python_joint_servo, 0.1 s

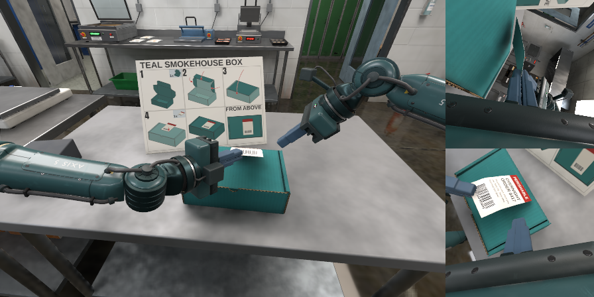R joints 93 45 -83 94 -72 64 -24, 532 -105 143, 20 59 -79, 94 -33 -1, 0. L joints 94 45 -109 128 -10 -39 20, 482 8 133, 71 -68 -18, 24 -1 97, 0. Torso joints 317. Base. Head 5 36. Camera 117 7 411, 81 7 -58, 8 -100 0
right.servo_j([1.625, 0.792, -1.442, 1.637, -1.253, 1.123, -0.421])
right.gripper.move(0.000)
left.servo_j([1.633, 0.786, -1.906, 2.232, -0.175, -0.678, 0.345])
left.gripper.move(0.000)
torso.move(0.317)
base.move(0.000, 0.000, 0.000)
head.move(0.084, 0.620)

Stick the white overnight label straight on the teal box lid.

left.servo_j([1.633, 0.789, -1.906, 2.232, -0.175, -0.674, 0.345])
